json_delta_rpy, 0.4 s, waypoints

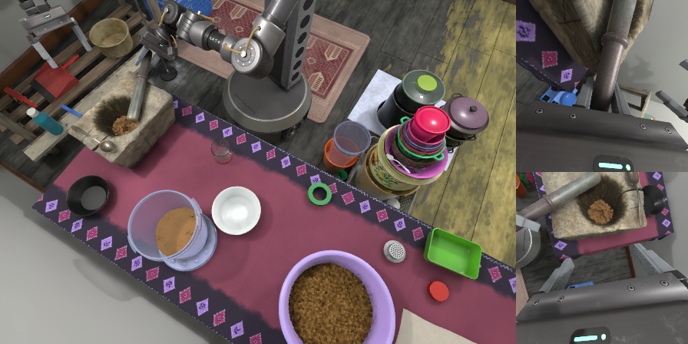R 758 -106 957, 10 51 -85, 93 27 27, 110. L 591 -31 853, 78 -18 -59, 49 -40 77, 30. Base. Camera 751 749 1614, -23 -26 -94, -74 67 0

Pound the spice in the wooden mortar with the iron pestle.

{"right": {"position": {"x": 0.0, "y": 0.6, "z": 0.3}, "rotation": {"roll": -0.1, "pitch": 0.0, "yaw": 0.0}}, "left": {"position": {"x": 5.8, "y": -1.0, "z": -4.9}, "rotation": {"roll": 0.7, "pitch": -1.0, "yaw": 9.0}, "grip": 0.17}}
